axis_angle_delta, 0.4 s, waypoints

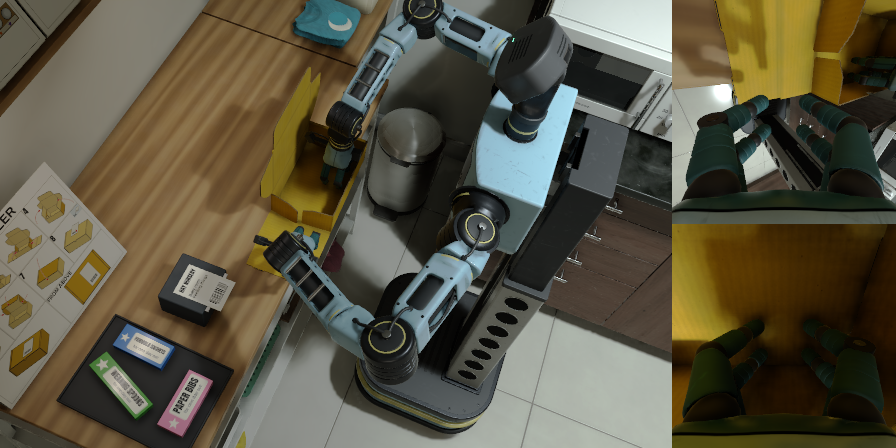R 420 -39 17, 1 0 -100, 3 -100 0, 39, tips 18 -28 131, 19 28 131, -19 28 131, -19 -27 130. L 390 251 100, 1 -51 -86, 2 -86 51, 31, tips 19 23 131, 19 -24 131, -19 -23 131, -19 22 131. Base. Camera 132 992 1520, 13 -51 -85, -92 -38 8

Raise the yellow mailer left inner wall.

right position: 0.0 -0.1 -0.7; rotation: -0.51 0.85 -0.14 0.3; gripper: 4.0; thumb: 0.0 -0.1 0.0; middle: 0.0 -0.1 0.1; ring: 0.0 0.0 0.0
left position: -1.4 3.4 -3.5; rotation: -1.00 -0.03 0.02 20.5; gripper: 3.0; thumb: 0.0 0.0 0.0; middle: 0.0 0.1 -0.1; ring: 0.0 -0.1 0.0
base: 0.0 0.0 0.0
